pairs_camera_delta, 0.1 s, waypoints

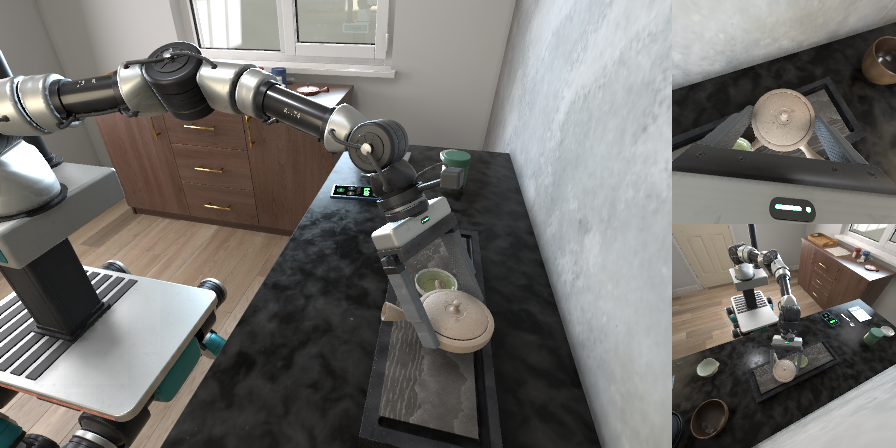R 174 136 544, 41 90 10, -72 39 -57, 112. Camera 525, -1 -83 -56

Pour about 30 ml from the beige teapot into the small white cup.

position x=-8 y=-3 z=-11 rotation rx=-0.1 ry=-14.0 rz=-9.5 grip=-10
